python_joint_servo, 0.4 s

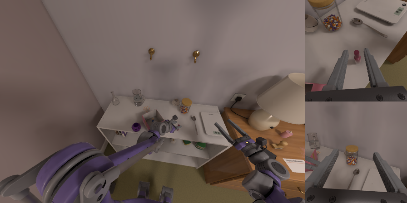R joints 46 4 134 94 74 88, 410 -322 246, 89 46 -7, 46 -89 -5, 80. L joints -22 10 133 26 36 141, 450 -96 96, 57 -54 -62, -69 -72 0, 35. Torso joints 266. Camera 38 14 743, 68 12 -72, 18 -98 0
right.servo_j([0.811, 0.067, 2.334, 1.640, 1.291, 1.528])
right.gripper.move(0.080)
left.servo_j([-0.381, 0.166, 2.325, 0.456, 0.623, 2.469])
left.gripper.move(0.035)
torso.move(0.266)

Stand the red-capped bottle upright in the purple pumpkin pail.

left.servo_j([-0.387, 0.230, 2.369, 0.461, 0.617, 2.473])
